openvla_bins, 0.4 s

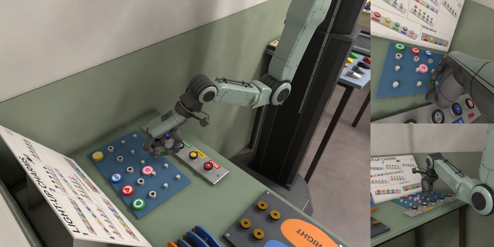R -76 104 925, -5 84 55, -98 5 -17, 5, tips 22 38 129, 24 72 130, 8 53 81, -13 50 72. Camera 1535, 1 -76 -65

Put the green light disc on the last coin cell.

166 103 151 128 128 128 3 128 128 128 128 128 128 128 128 128 128 128 128
